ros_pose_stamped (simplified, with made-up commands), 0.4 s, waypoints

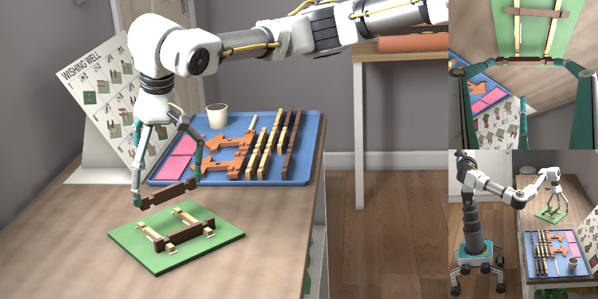R 682 -181 886, 18 -18 -97, 94 32 12, 129, tips 0 -74 199, 65 40 199, -54 31 201. Base. Camera 309 850 1383, 21 -90 -38, -98 -18 -10
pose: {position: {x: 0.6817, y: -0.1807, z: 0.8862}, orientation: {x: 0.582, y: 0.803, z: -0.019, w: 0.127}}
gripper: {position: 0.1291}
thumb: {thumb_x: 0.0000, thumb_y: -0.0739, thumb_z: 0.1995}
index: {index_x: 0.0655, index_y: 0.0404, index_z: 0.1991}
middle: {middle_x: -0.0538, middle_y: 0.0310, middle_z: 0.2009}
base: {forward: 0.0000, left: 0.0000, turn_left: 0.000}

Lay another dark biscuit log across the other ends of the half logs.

pose: {position: {x: 0.6923, y: -0.1646, z: 0.8601}, orientation: {x: 0.601, y: 0.788, z: -0.022, w: 0.129}}
gripper: {position: 0.1137}
thumb: {thumb_x: 0.0000, thumb_y: -0.0639, thumb_z: 0.2005}
index: {index_x: 0.0545, index_y: 0.0262, index_z: 0.2004}
middle: {middle_x: -0.0535, middle_y: 0.0308, middle_z: 0.2009}
